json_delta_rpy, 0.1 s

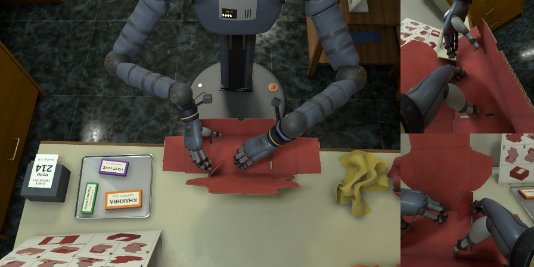R 534 -61 40, 13 60 -79, 98 -21 0, 96, tips 15 -12 123, 17 111 121, 4 106 125, -13 107 122, -28 102 103. L 532 68 16, 3 -1 -100, -29 96 -1, 90, tips 15 5 124, 21 -97 126, 3 -102 125, -12 -97 122, -28 -96 106. Base. Camera 1015 7 1218, -42 -9 -90, -7 100 -7

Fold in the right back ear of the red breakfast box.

{"right": {"position": {"x": 3.2, "y": 6.1, "z": -0.8}, "index": {"index_x": -0.1, "index_y": -1.5, "index_z": 0.4}}, "left": {"grip": 0.91, "middle": {"middle_x": 0.2, "middle_y": 1.0, "middle_z": 0.0}}, "base": {"forward": 0.0, "left": 0.0, "turn_left": 0.1}}
